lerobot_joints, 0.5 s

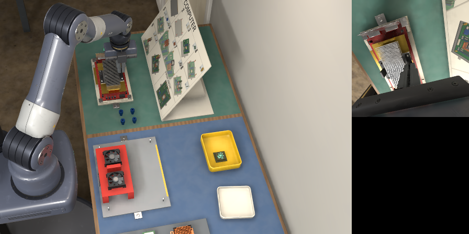R joints -51 47 76 0 57 -39, 380 397 879, 0 0 -100, 100 0 0, 4. Torso joints 484. Base. Camera 236 -845 2269, 17 57 -80, 98 -21 6
{"j1.pos": -51.0, "j2.pos": 46.6, "j3.pos": 76.4, "j4.pos": 0.1, "j5.pos": 57.2, "j6.pos": -38.8, "grip.pos": 3, "t1.pos": 484.5, "forward.pos": 0.0, "left.pos": 0.0, "turn_left.pos": 0.0}

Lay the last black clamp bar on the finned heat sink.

{"j1.pos": -51.1, "j2.pos": 46.8, "j3.pos": 76.3, "j4.pos": 0.0, "j5.pos": 57.1, "j6.pos": -38.8, "grip.pos": 14, "t1.pos": 484.5, "forward.pos": 0.0, "left.pos": 0.0, "turn_left.pos": 0.0}
